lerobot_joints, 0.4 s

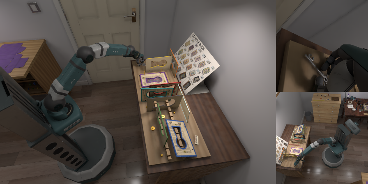R joints 0 48 69 24 -20, 790 -2 15, 6 -21 -98, 96 27 1, 9, tips 18 30 107, 18 64 107, 6 44 75. Torso joints 486. Base. Camera 104 -695 811, 43 47 -77, 72 -69 -2
{"j1.pos": 0.3, "j2.pos": 48.3, "j3.pos": 68.5, "j4.pos": 24.1, "j5.pos": -20.4, "grip.pos": 9, "thumb_x.pos": 17.8, "thumb_y.pos": 30.1, "thumb_z.pos": 106.6, "index_x.pos": 17.8, "index_y.pos": 63.9, "index_z.pos": 107.4, "middle_x.pos": 6.4, "middle_y.pos": 43.6, "middle_z.pos": 74.8, "t1.pos": 485.8, "forward.pos": 0.0, "left.pos": 0.0, "turn_left.pos": 0.0}

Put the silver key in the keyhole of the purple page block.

{"j1.pos": 0.3, "j2.pos": 48.3, "j3.pos": 68.5, "j4.pos": 24.1, "j5.pos": -20.4, "grip.pos": 1, "thumb_x.pos": 17.8, "thumb_y.pos": 34.2, "thumb_z.pos": 106.6, "index_x.pos": 19.0, "index_y.pos": 56.5, "index_z.pos": 108.1, "middle_x.pos": 6.3, "middle_y.pos": 44.4, "middle_z.pos": 74.4, "t1.pos": 485.7, "forward.pos": 0.3, "left.pos": 0.0, "turn_left.pos": 0.0}
